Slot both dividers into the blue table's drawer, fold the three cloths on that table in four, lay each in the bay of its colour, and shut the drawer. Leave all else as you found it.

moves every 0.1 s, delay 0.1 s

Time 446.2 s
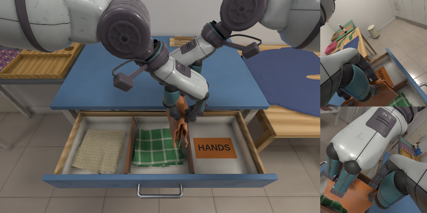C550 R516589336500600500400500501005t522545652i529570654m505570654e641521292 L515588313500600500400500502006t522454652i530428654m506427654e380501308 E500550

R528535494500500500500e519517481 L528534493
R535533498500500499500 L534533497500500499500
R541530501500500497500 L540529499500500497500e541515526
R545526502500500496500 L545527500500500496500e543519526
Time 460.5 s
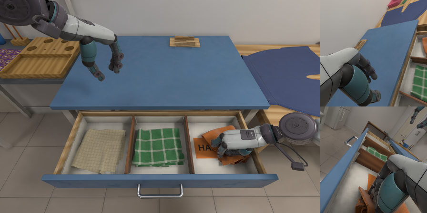C550 R558645311475597505405475518000t530554600i527551650m508554593e668546241 L461575348500600501435501424030t521468654i530417655m506417655e344513272 E500550

R492503500
R483503501t500501500
R477503501
R476502501t500501500e493501522
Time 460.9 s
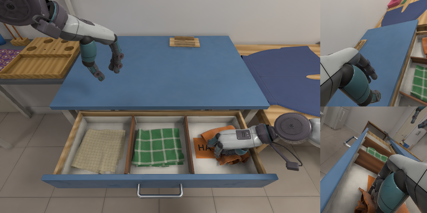C550 R553645312475597505405475518000t529554600i528548648m508554593e667547244 L461575348500600501435501424030t521468654i530417655m506417655e343513272 E500550

R476502501e493501522
R476502501e492501523
R476502500e490500525
R477501501i499502501
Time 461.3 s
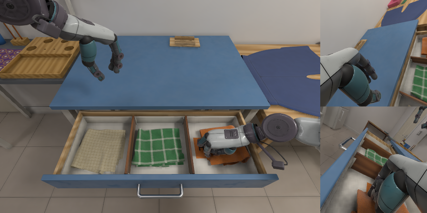C550 R544645312475597504405475518000t529554600i528548648m508554593e665547253 L461574348500600501435501424030t521468654i530417655m506417655e343513272 E500550

R484502501
hold
R499501499i499502501
hold
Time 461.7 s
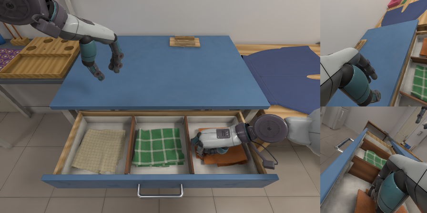C550 R539645313475597504405475518000t529554600i528549648m508554593e662546259 L461574348500600501435501424030t521468654i530417655m506417655e344512272 E500550

R500500499 L501500499500501500500i500499500m500499500
R501490500 L509503493500505500500t500504500i500496500m500496500
R503476501 L519506484500509500500t500507500i500493500m500492500
R509462503i499501501 L527508478499512501500t500508500i500492500m500492500
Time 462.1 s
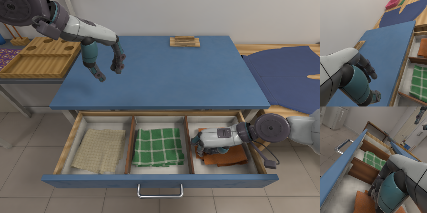C550 R539642313475597505405475518000t529555600i527551650m508554593e663546258 L463575346500600501432501427035t521470654i530414655m506414655e344513272 E500550

R515455506i499504502e510485476 L530508476499513501500e510495516
R522453510i499504502e510485473 L530508477500513500500e511495516
R526453514i499503501 L528508479500513499500e511496515
R530455517499499498500 L528508479499513499500
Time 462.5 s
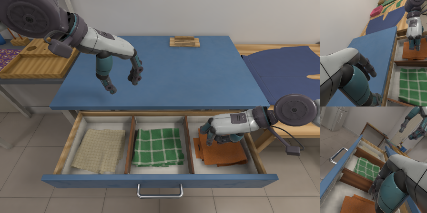C550 R546625316475597505405474518000t529555600i526556652m508554593e666540249 L475579337499600501420500441048t521476654i530408655m506408655e347511278 E500550

R532457520499497495500 L529509478499513500500
R534464525498495490500i500501501 L531509477500514500500
R534472528498493486500 L531510476500515500500e517499522
R531480527498492484500i500499500 L529509478499514499500e518498521
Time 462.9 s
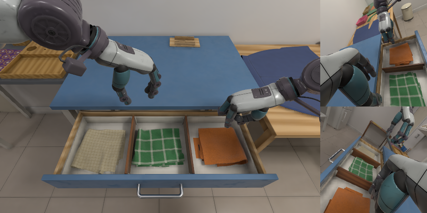C550 R559609324483599503402483514000t529555600i526558653m508554593e668537242 L487582328499600501410499457048t521476654i530408655m506408655e353511286 E500550

R526485524498492484500i499500500 L524508481499512499500
R517491515498495489500i500501500 L515504488500507499500
hold
hold
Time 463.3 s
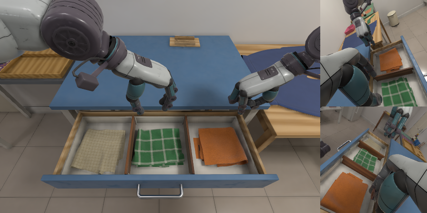C550 R569603331499600500400499505000t529555600i526560654m508554593e666532250 L495585321499600500404500470048t521476654i530408655m506408655e360510293 E500550

R500500500i500501500
hold
Rt500501506i499510503m500500504
Rt498494531i498529506m499502522
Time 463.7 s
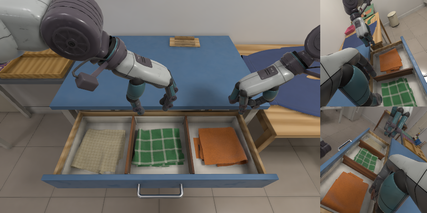C550 R569603331500600500400500505000t529554600i526560654m508554593e666532251 L495584321500600500405500470048t521476654i530408655m506408655e359510293 E500550

Rt495467550i499551503m498524548
Rt493437543i503555498m498565554
Rt495444520i505537496m499564534
Rt497465501i505523495
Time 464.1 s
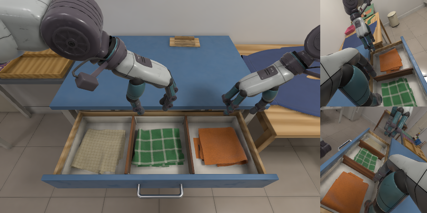C550 R569603331500600500400500505076t523509655i526614657m506597652e666532251 L495584321500600500405500470048t521476654i530408655m506408655e359510293 E500550

Rt499486497m500521500
hold
hold
hold
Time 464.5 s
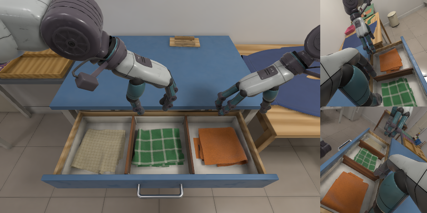C550 R569603331500600500400500505119t521487652i530626655m506629655e666532251 L495585321500600500405500470048t521476654i530408655m506408655e359510293 E500550

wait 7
R496501500t500507502i500501500m500499500 L514504496500503500500
R491502501500499500500t500510502i500497500m500496500 L529508492500506500500
R488503502t500512501i500494500m500492500e496495512 L543512489500508501500e537495536
R487504503500499500500t500512500i500491500m500490500 L548513489500509500500e546495538
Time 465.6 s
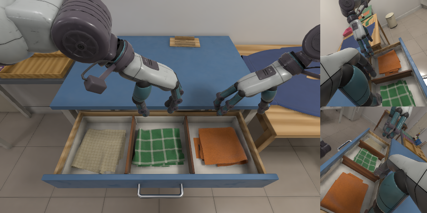C550 R568604331500600500400500504115t521492653i530625655m506628654e666532252 L501586319500600500403500474048t521476654i530408655m506408655e364510298 E500550

R485503502500499500500t500510500i500491500m500489500 L551514486500510500500e550499539
R485503501t500510500i500490500m500490500 L551515485500509499500e551502536
R485505501500499500500t500510500i500490500m500490500 L551517486500509499500
R485507501t500511500i500490500m500490500 L550520488500509499500
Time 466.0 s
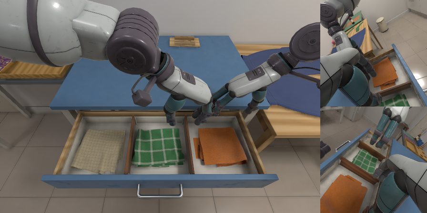C550 R561605332501600499400501503084t521508653i530611655m506613654e663530259 L523592313499600500401499488048t521476654i530408655m506408655e390509317 E500550

R485511501501499501500t500511500i500490500m500489500 L547525491500508499500e551514528
R486516501501499501500t500509500i500489500m500489500 L543532494500506499500
R488522500t500507500i500489500m500489500e494502512 L537539497501504499500
R490526500t500501500i500495500m500495500e494502512 L531544500501503499500
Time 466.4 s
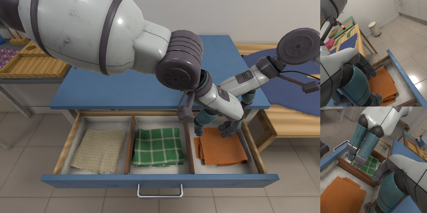C550 R556609332500600499400500502061t521519653i530599655m506601655e661531263 L540601309499600500400499498048t521476654i530408655m506408655e406513325 E500550

R492534500t500501500i500496500m500495500 L523549501
R494542500t500499500m500499500 L516553501500501500500
R497546500t500506499i500494499m500497499 L508551501
R498546500t500502500i500500499m500498500e494514511 L503548501e507536503
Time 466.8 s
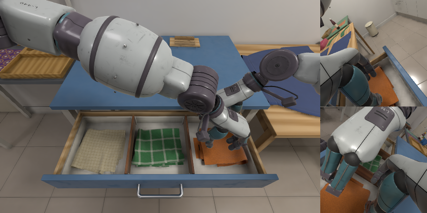C550 R552623333501600499400501502051t521522653i530592655m506594655e659534268 L550621309499600500400499501048t521476654i530408655m506408655e419528331 E500550

R500542499t500504500i500498500e494512510 L499542501
R500535500t500499500i500503500e495512508 L498535500
R500526499e497510505 L499527500
R500517500i500502500e498507503 L500518500
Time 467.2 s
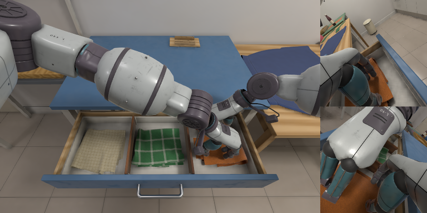C550 R552641333500600499400501502046t522525653i530590654m506592654e656540272 L551639309499600500400499501048t521476654i530408655m506408655e422541332 E500550

R500509500e499502502 L500509500
Li500499500
Rt500499501 Lt501500500
hold
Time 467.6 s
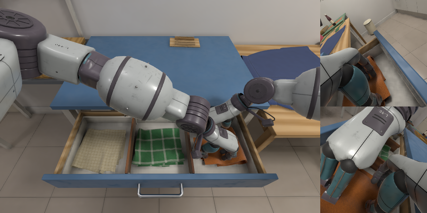C550 R552643333501600500400501502047t521524653i530591654m506592654e656541274 L552642310500600500400500501047t521477654i530409655m505409654e422545333 E500550

Ri500502501m499501500 Lm501498501
R501507500499499500500 Lt501499499
L499506501m501497501
R501507501500500500500 Li500498500
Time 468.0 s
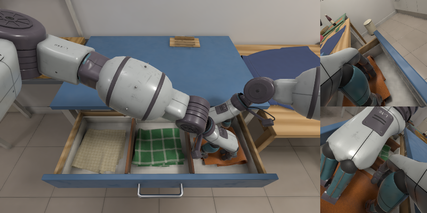C550 R552643333502600500400502501047t522524653i530591655m506592654e656541275 L551642310500600501400500501047t521476653i530409654m506409654e421545332 E500550

L499506500t501500500
Rt499498500i500503500
R501507501499500501500 Lm500497502
Lt501500501
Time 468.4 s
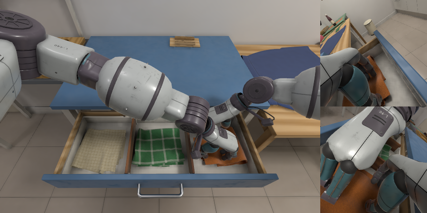C550 R552643333503600500400503501047t522524653i530591655m505592654e655540275 L551642310500600501400500501048t521476653i530408654m506408654e421545332 E500550

Rm500501501
Rt499498501 Li499499501
R501507500500500500500i501503501
R501507500500500499500
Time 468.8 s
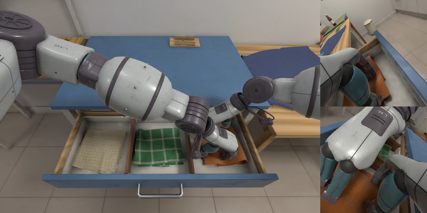C550 R552643333503600500400503501047t522524653i530592654m506592655e655540275 L551642310500600501400500501047t521476653i530408655m506408654e421545332 E500550

Lt501501500
L500507501499500501500i500498500m500496501
Rt498498500m500501500
Rt498497500i500504500
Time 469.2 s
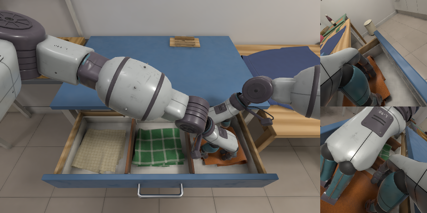C550 R552643333504600500400504501047t522524654i530591655m506592655e655540275 L551642310501600500400501501047t521476653i530408655m506409654e421546332 E500550

Rt499501500i500499500m500498500 Lt501498500i500501500m500499501
Rt500506500i500494500m500494500 Lt500494500i500505500m500504501
R501506501499500499500t500509500i500491500m500491500 L499507500500500501500t500491500i500509500m500508500
Rt500512500i500489500m500490500 Lt500489500i500511500m500511500
Rt500499500i500488500m500489500 Lt500488500i500512500m500512500
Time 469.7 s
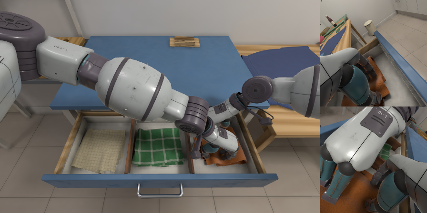C550 R552643333505600500400505502038t522527654i530585655m506585654e655540276 L552642310502600501400502501036t521470653i530413655m505414654e421546332 E500550

Rt500508498i500496499m500498499 Lt501495499i500504499m500501500
Rt501523494i500488496m500495498 Lt503481494i500512496m501505498
Rt503536489i500482493m500492496 Lt504469489i500521493m501511496
Rt503535488i499481493m500490497 Lt504468488i500523493m501512497
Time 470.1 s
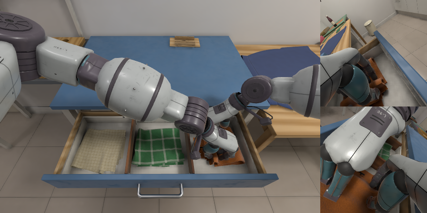C550 R552643333505600499400505501018t522538652i530575653m506578653e654540276 L551642310502600501400502501015t521457651i530423653m506421653e420546332 E500550

R501505501 Lt504475490i499518494
Ri499483494m501493498 Lt504475490
Rt503526490i500482493m501493497 Lt504474490i499517494m500510497
Rt503527490i500481493m501492497 Lt505474489i500518493m500510497
Lm500511497
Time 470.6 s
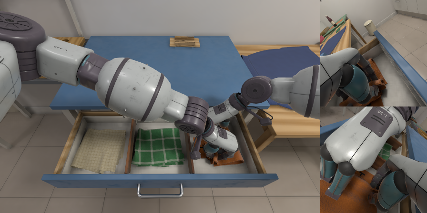C550 R552644333505600499400505501010t522543651i530574653m506575653e655540276 L551642310501600501400501501009t520454651i529426653m506423653e421546332 E500550

Ri499480493m500491497 Lt504475490i500518494m500510497
Lt504477491i500516494
Lt504479492i499515495m501509497
Rt502523492i500483494m500493497 Lt503482494i499513496m501508498
Rt502520493i500485495m500494498 Lt503484495i499512496m500507498
Rt502519494i500486495 Lt503484495i500511496m500507498
Rt501517495i500487496 Lt503484495
Rm501495498 L499506501i500510497
R502504501t501516495i500488496 L498504501t503485495
R502502501 L498502501
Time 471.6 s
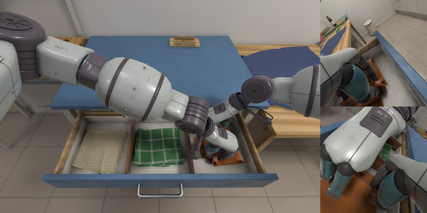C550 R552643333505600499400505501011t522542652i530573654m506574653e655540276 L552642310501600501400501501010t520456652i530427654m506424654e421546332 E500550

Rt501516495 Li500509497
R501501501t501515496m500495499 L499501500t503485496
R501493501 L499493500
R502484501i500489496 L499484501
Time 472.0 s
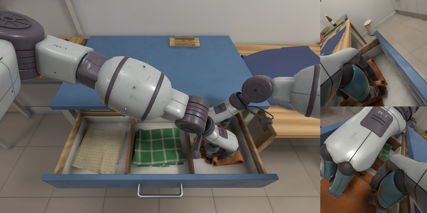C550 R552643333505600499400505501011t522542652i530574654m506574654e655540275 L551641309501600500400501501010t520456652i530427654m506425654e421545332 E500550

R501477500i500488496 L500477501i499510497
R500477499m500495498e503489495 L500477500t503485495
R500485499e502491497 L500485500
R500494500500500500500e501498498
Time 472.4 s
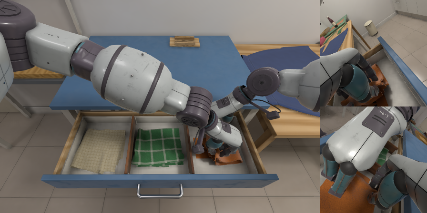C550 R552634333505600500400505501011t522542653i530573654m506573654e656536273 L551633310500600501400500501009t520455652i530427654m506425654e420538332 E500550

Rt501516495e500500500
hold
hold
hold
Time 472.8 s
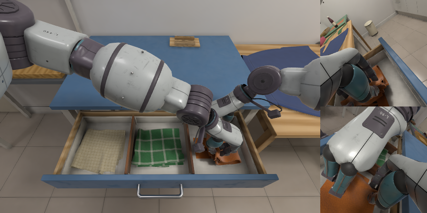C550 R552634332505600499400505501011t522542653i530573654m506573654e656536272 L551633310500600500400500501009t520455652i530427654m506426654e420538332 E500550

R500500500
hold
R500495500 L500495500
R500485500 L500484500e498484500
